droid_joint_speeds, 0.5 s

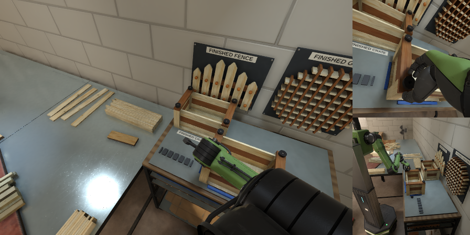R joints -17 35 128 -107 96, 321 -364 1044, 5 8 -100, 12 -99 -7, 47, tips 15 15 124, 24 78 125, 6 77 125, -10 41 63. Torso joints 931. Base. Head -35 47. Camera 115 -46 1686, 56 -39 -73, -58 -82 0

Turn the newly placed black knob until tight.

[-0.03, 0.02, 0.22, -0.20, -0.06, 0.51, 0.000, 0.000, 0.000, 0.000, 0.000, 0.000, 0.000, 0.000, 0.000, 0.000, 0.000, 0.002, 0.000, 0.000, 0.000, 0.000, 0.00, 0.00]
